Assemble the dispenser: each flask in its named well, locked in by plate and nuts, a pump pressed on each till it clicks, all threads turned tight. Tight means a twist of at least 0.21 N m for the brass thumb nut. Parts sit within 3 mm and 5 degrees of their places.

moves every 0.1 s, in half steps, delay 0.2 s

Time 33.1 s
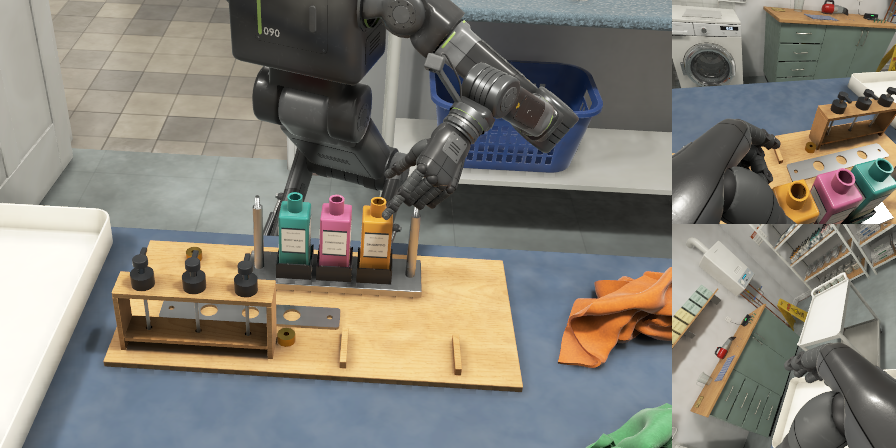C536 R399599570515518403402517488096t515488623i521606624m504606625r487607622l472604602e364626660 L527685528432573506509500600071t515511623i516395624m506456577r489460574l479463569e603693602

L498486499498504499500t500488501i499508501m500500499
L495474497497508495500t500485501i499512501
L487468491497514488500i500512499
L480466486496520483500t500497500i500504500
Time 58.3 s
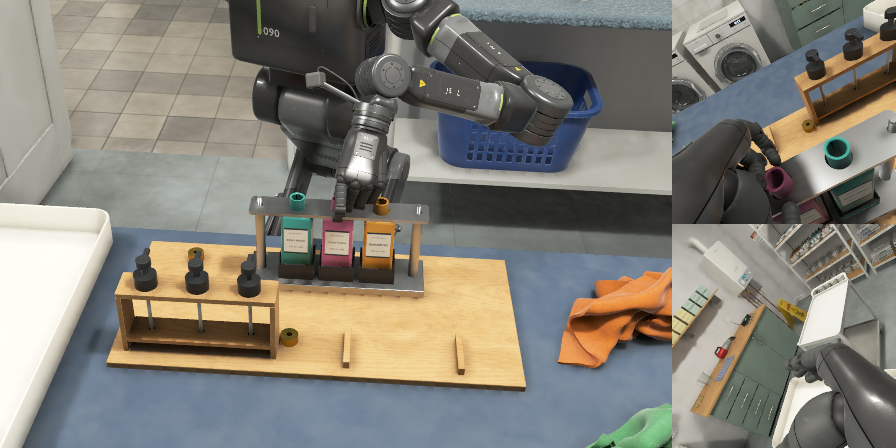C536 R399599570515518403402517488096t515488623i521606624m504606625r487607622l472604602e364626660 L506696530476597501506501600026t516481607i516426608m506455563r490457556l478459551e591674577

Lt500499500i500501500
L499496502t499501500i500499500
L499492502t499502501i500498500
L500486502t500503501i500497500
L502478501t500507505i499493504m500501504r500501502l500501502
L504466501t500510512i499491511m500502507r500502506l500501503
L502458501t499507509m500501509r500501505l501503504
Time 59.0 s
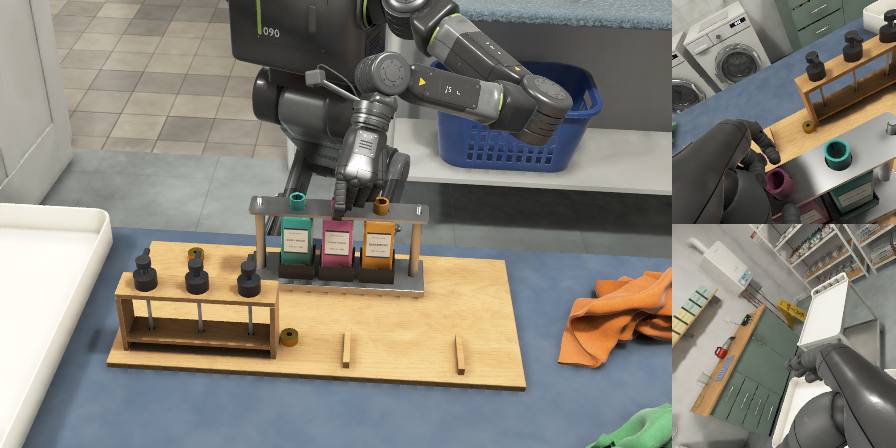C536 R398599570515518403402517488096t515488623i521606624m504606625r487607622l472604602e364626660 L506695530476597501506501600029t516483607i516424608m506455563r490457556l478459551e591674576

L502462501i500496506r500501503l501501505
L502472501t498501501m500499504r500500502
L502484501t500501501m500500502r500500502l500500503
Lm500500502r500500502
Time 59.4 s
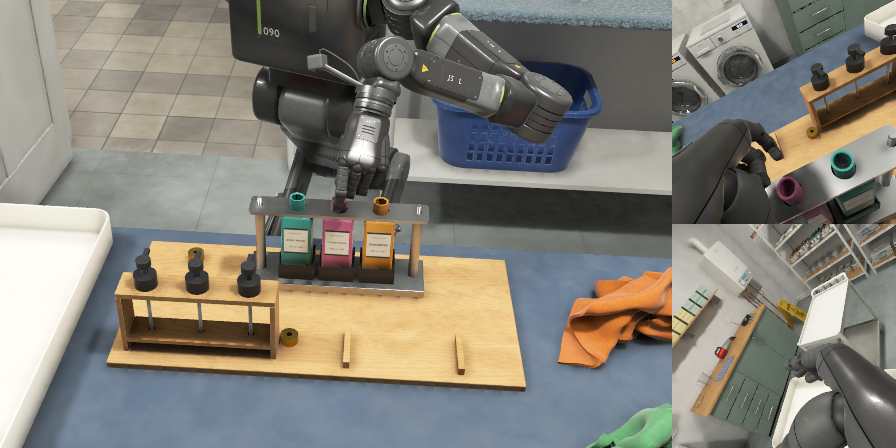C536 R398599570515518403402517488096t515488623i521606624m504606625r487607622l472604602e364626660 L506688530476597501506501600041t515492618i515414619m506457571r490459561l479461556e590672575

Lr500500502l500500502
Lr500500502
hold
Lt500501500i500499501
Lt500505503i499494504
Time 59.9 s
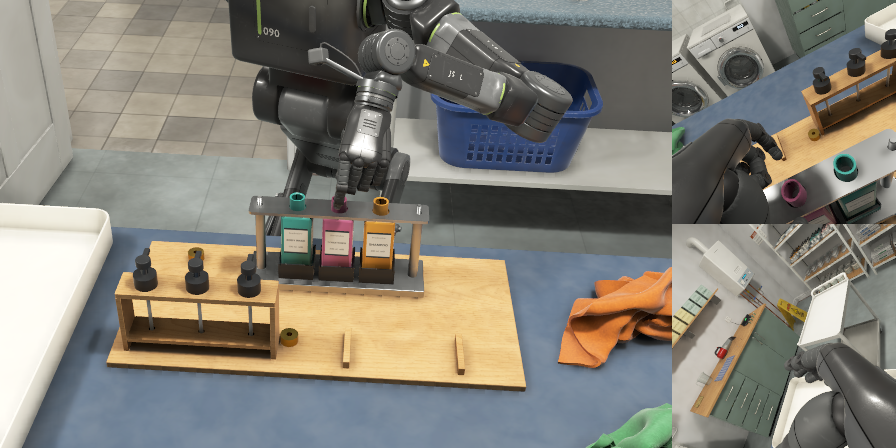C536 R398599570515518403402517488096t515488623i521606624m504606625r487607622l472604602e364626660 L507686530476597501506501600043t515493619i515414619m506457574r490459565l479461560e590671574

Lt500511505i499487505r500501501
Lt499516504i500484503
Lt500514501i501492501
Lt501508500i501494500
Lt500504500
